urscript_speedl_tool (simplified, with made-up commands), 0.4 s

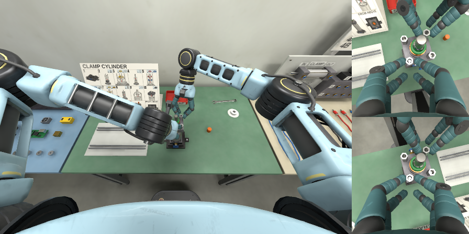R 27 430 328, -11 89 -44, -97 -1 23, 14, tips 19 -15 131, 19 15 131, -19 14 131, -19 -14 131. L -26 431 242, 11 89 44, 97 0 -24, 14, tips 19 15 131, 19 -16 131, -19 -13 131, -19 14 131. Base. Head 0 54. Camera 621, 0 81 58, 100 0 0

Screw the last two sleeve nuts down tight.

right: speedl(in_tool([0.001, -0.001, 0.000, 0.00, 0.00, 0.00]), a=5)
right: rq_move(255)
right: set_thumb([0.000, 0.029, -0.017])
right: set_index([0.000, -0.050, -0.025])
right: set_middle([0.000, -0.047, -0.026])
right: set_ring([0.000, 0.050, -0.025])
left: speedl(in_tool([-0.001, 0.000, -0.002, 0.00, 0.00, 0.00]), a=5)
left: rq_move(255)
left: set_thumb([0.000, -0.027, -0.013])
left: set_index([0.000, 0.044, -0.021])
left: set_middle([0.000, 0.043, -0.021])
left: set_ring([0.000, -0.043, -0.020])
set_base([0.000, 0.000, 0.000])
set_head([0.00, 0.00])
